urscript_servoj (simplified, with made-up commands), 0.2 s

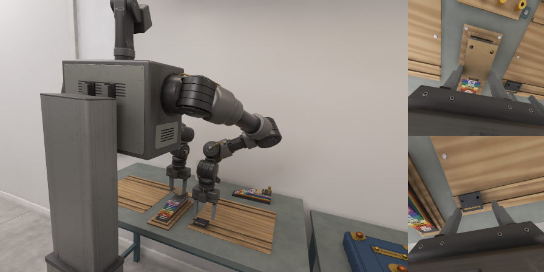R joints 71 29 -125 126 -61 -39 -2, 287 -221 911, 1 0 -100, 6 -100 0, 68. L joints 76 -10 -115 96 -69 -15 19, 352 -41 948, 0 0 -100, 7 -100 0, 57. Torso joints 933. Base. Camera -495 -549 1437, 89 41 -21, 43 -90 7
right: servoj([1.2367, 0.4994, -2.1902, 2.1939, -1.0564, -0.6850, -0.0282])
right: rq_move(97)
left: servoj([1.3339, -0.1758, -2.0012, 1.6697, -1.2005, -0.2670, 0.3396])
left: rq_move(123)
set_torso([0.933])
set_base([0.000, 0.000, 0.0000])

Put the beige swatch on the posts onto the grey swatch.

right: servoj([1.2361, 0.5010, -2.1905, 2.1945, -1.0553, -0.6864, -0.0301])
left: servoj([1.3233, -0.1805, -2.0067, 1.6555, -1.1937, -0.2733, 0.3304])
left: rq_move(146)
set_base([0.000, 0.000, 0.0001])
